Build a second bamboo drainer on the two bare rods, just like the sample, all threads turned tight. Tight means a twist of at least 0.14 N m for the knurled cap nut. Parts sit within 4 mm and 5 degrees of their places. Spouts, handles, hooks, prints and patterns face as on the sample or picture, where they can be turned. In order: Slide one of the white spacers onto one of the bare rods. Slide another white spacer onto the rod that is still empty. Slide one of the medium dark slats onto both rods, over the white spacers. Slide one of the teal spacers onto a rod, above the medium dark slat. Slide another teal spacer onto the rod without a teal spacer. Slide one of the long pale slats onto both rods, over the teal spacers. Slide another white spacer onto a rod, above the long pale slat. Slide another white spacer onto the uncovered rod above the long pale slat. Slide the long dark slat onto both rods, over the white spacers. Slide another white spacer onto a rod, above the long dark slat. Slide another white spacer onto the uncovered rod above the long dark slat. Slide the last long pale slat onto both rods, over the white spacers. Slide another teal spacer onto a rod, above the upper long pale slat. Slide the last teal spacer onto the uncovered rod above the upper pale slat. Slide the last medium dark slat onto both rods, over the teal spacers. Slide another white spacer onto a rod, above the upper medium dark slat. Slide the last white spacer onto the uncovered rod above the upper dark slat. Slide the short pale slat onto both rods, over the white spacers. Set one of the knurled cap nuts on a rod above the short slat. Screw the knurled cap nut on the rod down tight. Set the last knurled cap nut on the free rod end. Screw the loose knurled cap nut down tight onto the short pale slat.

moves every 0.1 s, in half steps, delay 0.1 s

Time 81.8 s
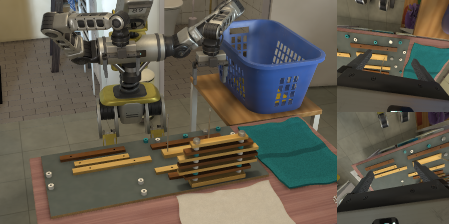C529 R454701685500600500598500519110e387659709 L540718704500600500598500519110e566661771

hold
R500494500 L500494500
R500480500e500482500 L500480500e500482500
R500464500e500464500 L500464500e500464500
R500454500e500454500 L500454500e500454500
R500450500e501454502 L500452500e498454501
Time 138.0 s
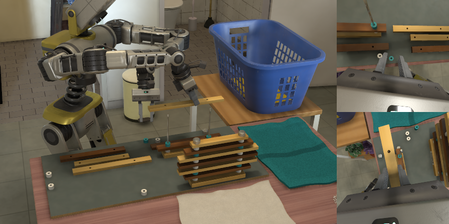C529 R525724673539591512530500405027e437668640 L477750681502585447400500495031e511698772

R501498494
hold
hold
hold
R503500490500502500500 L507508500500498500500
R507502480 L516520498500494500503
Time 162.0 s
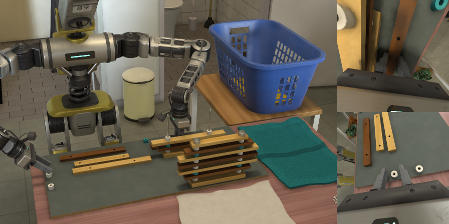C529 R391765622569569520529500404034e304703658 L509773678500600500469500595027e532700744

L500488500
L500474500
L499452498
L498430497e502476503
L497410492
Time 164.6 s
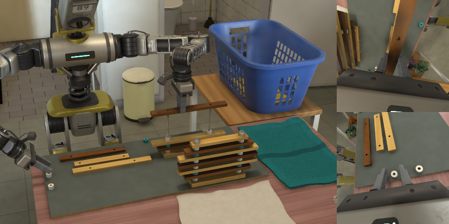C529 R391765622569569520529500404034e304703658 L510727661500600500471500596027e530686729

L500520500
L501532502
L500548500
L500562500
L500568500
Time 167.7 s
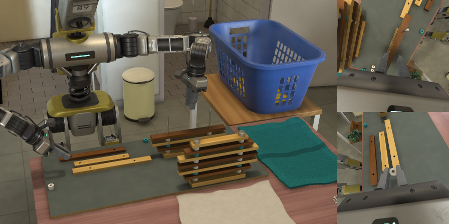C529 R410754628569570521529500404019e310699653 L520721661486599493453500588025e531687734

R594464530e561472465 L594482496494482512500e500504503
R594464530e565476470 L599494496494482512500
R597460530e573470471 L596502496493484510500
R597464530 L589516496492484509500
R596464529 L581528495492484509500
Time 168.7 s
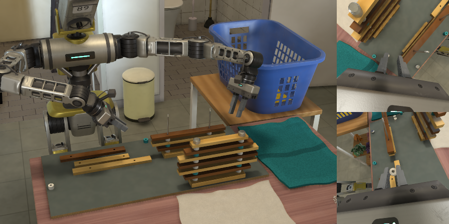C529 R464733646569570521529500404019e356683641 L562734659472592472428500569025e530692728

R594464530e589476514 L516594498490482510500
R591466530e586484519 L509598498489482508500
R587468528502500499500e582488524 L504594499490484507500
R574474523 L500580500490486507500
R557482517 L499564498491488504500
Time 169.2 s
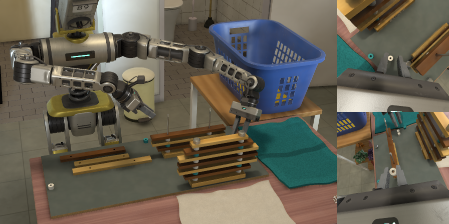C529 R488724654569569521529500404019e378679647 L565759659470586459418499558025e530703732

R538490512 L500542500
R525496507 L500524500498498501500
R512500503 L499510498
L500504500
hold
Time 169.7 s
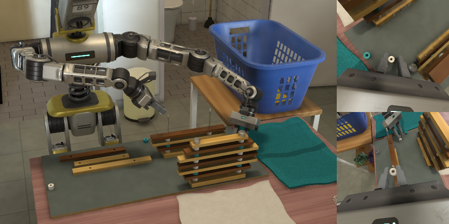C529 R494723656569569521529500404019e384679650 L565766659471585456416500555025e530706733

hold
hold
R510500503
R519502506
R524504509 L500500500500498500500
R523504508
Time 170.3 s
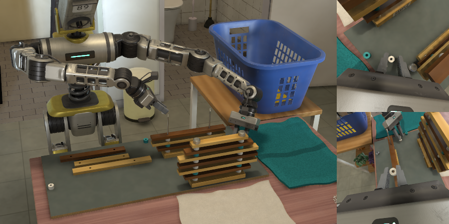C529 R497724657569569521529500404019e388680651 L565766659471585456416500555025e530706733

R515506504
R508508501
R502510499
R500514500
R500526500
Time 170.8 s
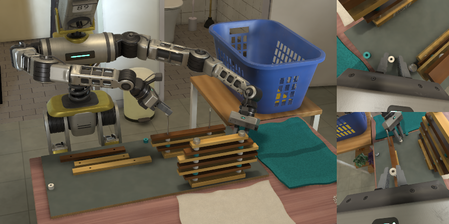C529 R500726658569569521529500404019e390682652 L565766659471585455416500554025e530706733

R500540500
R500558500
R500572500 L500502500
R500570500 L500510500
R500558500 L502520499
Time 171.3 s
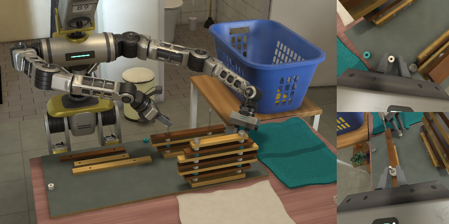C529 R500740658569569521529500404019e391689652 L565766659471585455416500554025e530706733

R500536500 L500526497
R500520500498500501500 L499528498
R500510500 L500520500
R500506500500500500512 L500510500500500500489
hold
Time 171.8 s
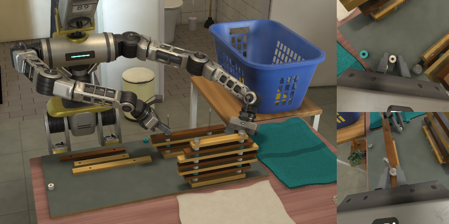C529 R500748658569570521529500404019e392694652 L565772659471585455416500554023e529709731

hold
L500498500
hold
L500500500500500500494
hold
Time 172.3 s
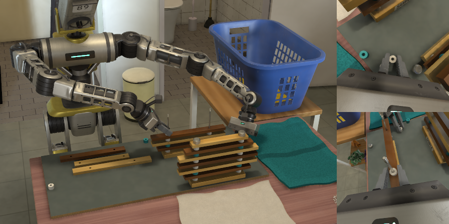C529 R500748658569569521529500404031e391694652 L565772659471585456416500554018e529709731

hold
hold
R490496497
R478492494 L500498500
R458490486 L500488500
R437492479 L500474500
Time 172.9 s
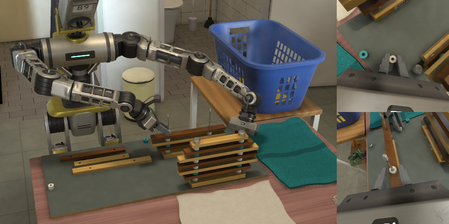C529 R496746657569569521529500404031e387692649 L565772659471585456416500554018e529708731

R418500473 L497450502500494500500
R407512469500500500503 L492430509500488500500
R405522468 L482414516500480500500
R406526467 L474406522500474500500
R408528466500498500500 L466404528500472500500
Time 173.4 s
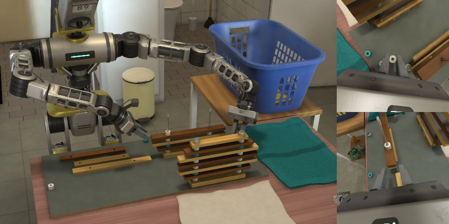C529 R476748649569569520529500404034e368691642 L563757660475585453412500547018e532702742

R407528464e415516493 L463406530500472500500e502482546
R405528466 L458414534500474503500
R408528466 L454424536498474501500
R412528468 L454434536498476501500
R419530470e459516508 L454450536501478502500e488490551
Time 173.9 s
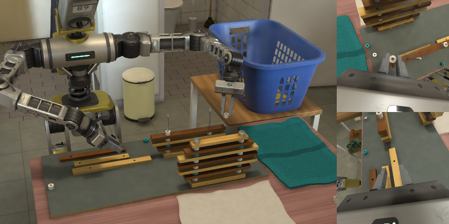C529 R448756639569569521529499404034e341698641 L551731670490585448402501520018e530693766

R434532474e448522514 L454468536501482502500e487496547
R453532483e473522510 L455480533501484502500e486500542
R474528492e485524506 L460488517500486500500
R492520496 L472494499500488500500
R499512498501500502500 L485500486501492502500
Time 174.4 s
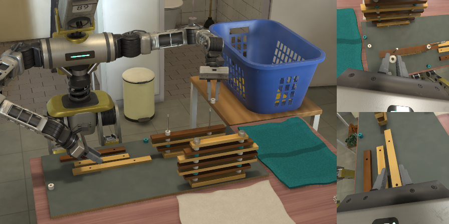C529 R435764634569569521530500405034e332703643 L540724677498585447400501504018e527693775

R502504499 L494498482
L499498488
hold
hold
L500502490
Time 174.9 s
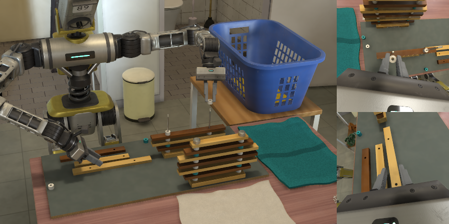C529 R435765634569569522530500405034e333703643 L539724674499585447400500502018e528693773

L500502480
R500508500 L501502474
R501518502 L499502476
R501528502 L500504483
R500528500 L500506493
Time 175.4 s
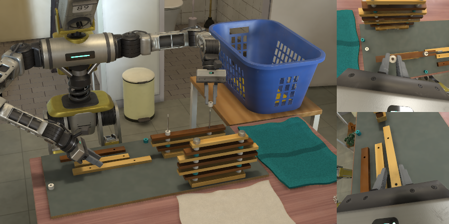C529 R435768634569569522530500405034e333705643 L539724669499585447400500502018e530693767

R500520500 L499510498
R500510500500500500484 L500514500
L501526502
R500500500 L500540500
L500560500
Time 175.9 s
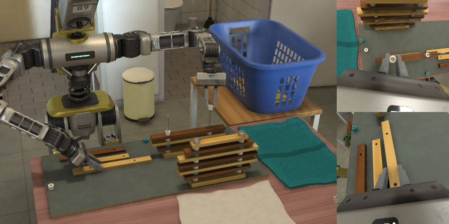C529 R435771634569569522530500405027e334707644 L539729668499585447400500502018e530694768

R500498500 L500572500
R500488500 L501568502
R501476504 L501556502
R498468521 L500536500
R499464543 L500522500
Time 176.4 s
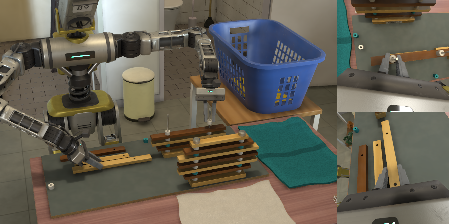C529 R435768635568570522530500405027e333704643 L539746668499585447400500502018e529694769

R506468562 L500510500
R516474575 L500506500500500500513
R536476576e536448488 L500502500e502500499
R556472566 L500500503
R575468554 L501496512
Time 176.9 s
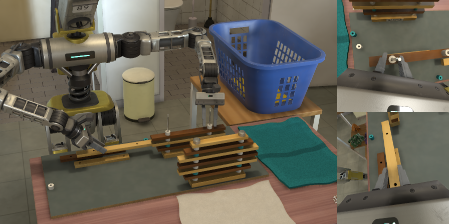C529 R439761651569569521530500404027e335694642 L539748668499585447400500502031e529694768

R585464544 L501490524
R589458536 L501474539500506500500
R589454529 L502458546500510500500
R589448524 L499438536500516500500
R590448521 L496424515500520500500
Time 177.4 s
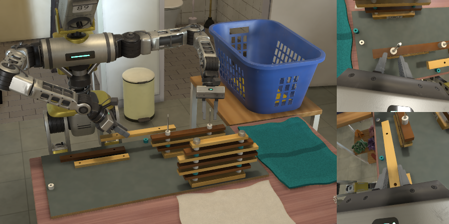C529 R461751663568570522530500405027e359682642 L539743676497585447400500505031e527692776

R589446519 L494418495500524500500
R587444518 L490418480500524500500
R586442516 L485418466500524500500
R587442513 L480418455500526500500
R584444510 L475420442500528500500
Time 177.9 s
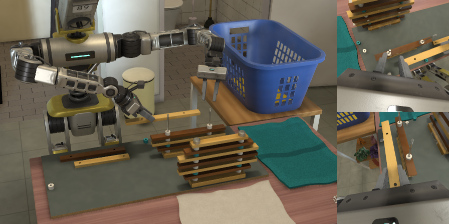C529 R485736668568570522530500405027e379679647 L537721674486585449404500526031e529693770

R579448506 L470424433500528500500
R565458494 L466428423500528500500e505482389
R547470483 L463432420500528500500e497468388
R527482480 L463436420500528500500e487466388
R511492482 L466444423500528500500
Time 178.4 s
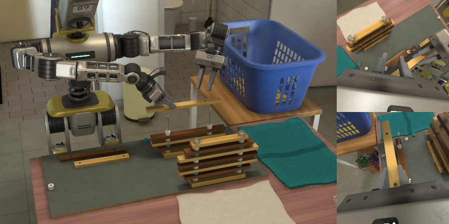C529 R504724669568570522530501405027e394681655 L529700656473585454414500551031e532689742

R503498488 L470452433500524500500
R501500494 L475462446500518500500
L484476465499510498500
L492486479499506498500
L497494490
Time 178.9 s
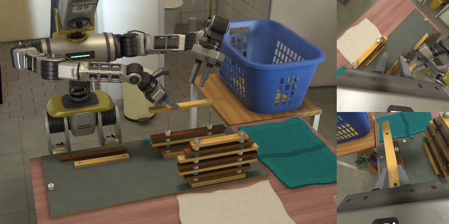C529 R506723666568570522530500405027e396682656 L521689639465585461426500567031e526681720

hold
hold
hold
hold
R504500489499502498500
R507502480
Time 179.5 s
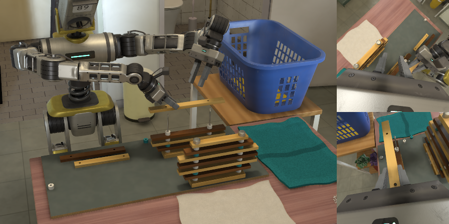C529 R506723666568570522530500405027e396682656 L521688638464585461426500568031e525680718

R508504477
R508504477
R505504484
R502508493
R500510497 L500498500
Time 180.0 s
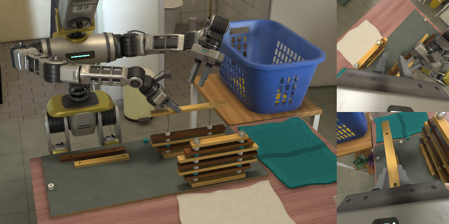C529 R508724660569569521529500404027e398685657 L521688638464585461426500568031e525680718

R502512499
R500522500
R500534500
R500550500
R500560500
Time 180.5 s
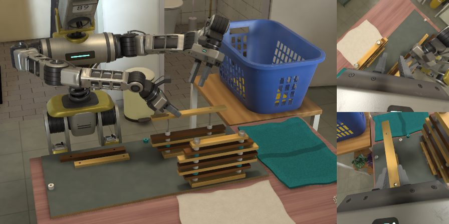C529 R508731660569569521529499404027e398689657 L521688638464585461426500568031e525680718

R500558500
R500546500
R500530500
R500516500
R500508500
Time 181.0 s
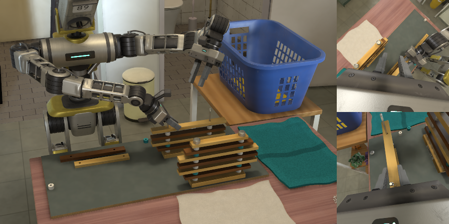C529 R508743660569569521529499404027e399696657 L521688638464585461426500568031e525680718

R500504500500500500513
hold
hold
hold
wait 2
R500488500
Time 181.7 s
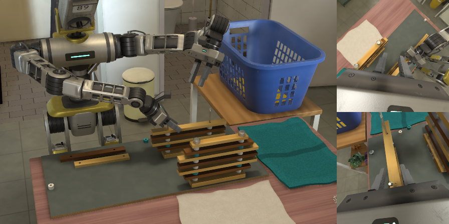C529 R508744660569569521529500404040e399696657 L521688638464585461426500568031e525680718

R500474503 L501502502
R498450507501502502500 L507508502498498501500
R495430514501504502500 L515518504498494501500
R494420522500506500500 L531536505497488502500
R490424530500506500493e483430500 L544554505495482504500
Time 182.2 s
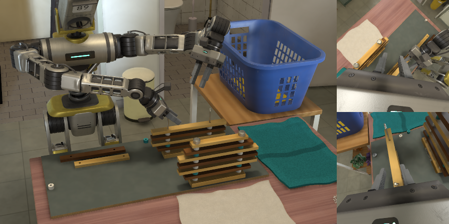C529 R507732662569570520527500404040e397685656 L523690639465584459424500565031e527683721

R485438531500506500500e481434501 L556568508495476504500
R481456529500504500500e480450500 L558570512495474504500
R487476517e485488493 L538546507497482502500
R496492508e493528488 L514516502
Re498546487
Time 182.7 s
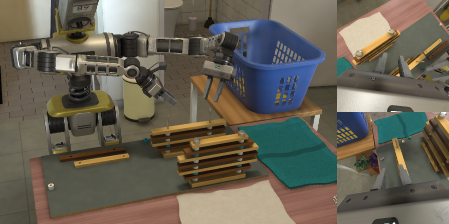C529 R504719669570570517524500403033e393678655 L535705641471582450414500551031e530690730

Re500548490
Re502550493
Re505554496
R494502505500502500500e495546494 L513514501498494501500
R480506517500504500500e481522487 L539546506495482504500
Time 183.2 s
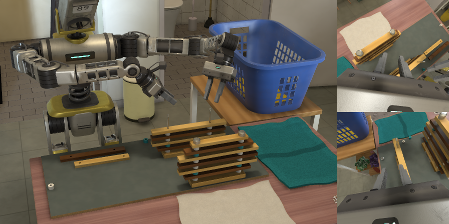C529 R503719669570570517523500403033e393691653 L536705641471582450414500550031e530691731

R467518527500504500500 L560574511494474505500
R459540528500504500500 L568584512492472503500
R455558526500506500500 L567580510494472502500
R451576524500508500500 L567580510494470502500
R451588521500508500500 L568580512491470502500
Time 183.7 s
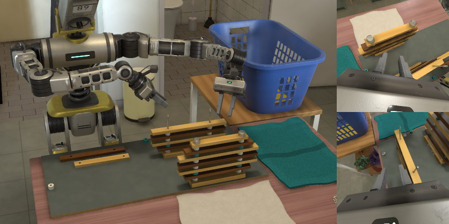C529 R493729675571569513518500402033e384695648 L552725643482578440404500528031e532698741

R451594518501508502500 L568582512491470502500
R453594517501508502500 L568580512493470500500
R457592516500506500500 L568580512493470500500
R462586513500506500500 L566580511493472500500
R472572509500506500500 L563580511493472500500
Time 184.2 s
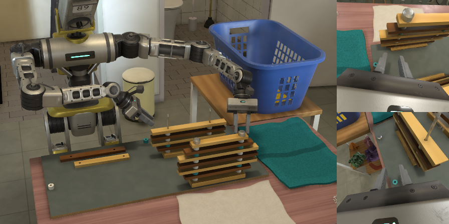C529 R481754680572569508511500401033e375710646 L570747647499573432400499501031e532703745

R482554506500504500500 L554574510493474498500
R492536503 L539562506496478498500
R498520501 L524548502497486500500
L511532502497492500500
R500502500 L503518500
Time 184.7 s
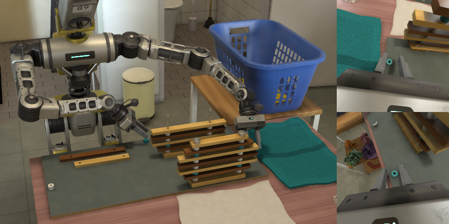C529 R477765681572569506509500400033e373716647 L581764649513570429402500482031e531709743

L500506500
L500502500
hold
hold
hold
L500508500
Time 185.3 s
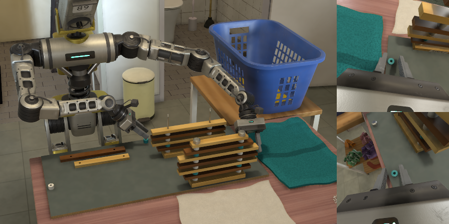C529 R477765681572569507509500400033e373716647 L581765649513569429402500481031e531709743

L500518500
L502526499
L502528499
L500520500
L501510502500500500483
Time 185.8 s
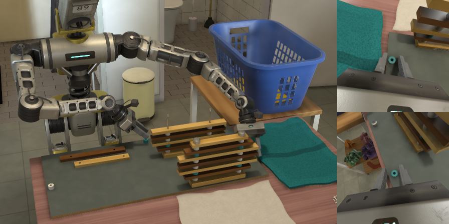C529 R477765681572569507509500400033e373716647 L582771649513569429402500481031e530712741

L500502500
hold
hold
L500500500500500500493
L500500500500500500504
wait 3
L500488500
L498476501
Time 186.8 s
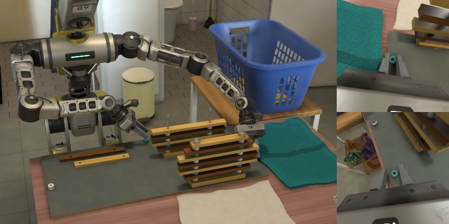C529 R477765681572569507509500400033e373716647 L582771649513569429402500481019e530712741

L494454505502504499500
L486436511500510500500
L471424524500520500500
L456420535500526500500
L446420542500528500500
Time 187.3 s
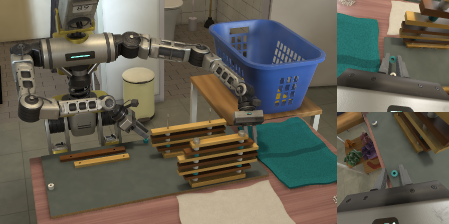C529 R477765681572569507509500400033e373716647 L576754653505570428400500494019e532704751

L442424545500530500500
L437428549498530501500
L434432551500530503500
L430436554501530502500
L429440552500530500500
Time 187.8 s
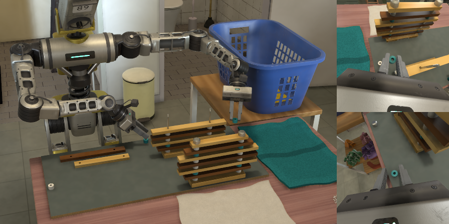C529 R477765681572569507509500400033e373716647 L559735667486570430402500520019e530693767

L431448551498530501500
L433456547500528503500e485484543
L441466528501522502500
L454476504500516500500
L470490490500510500500
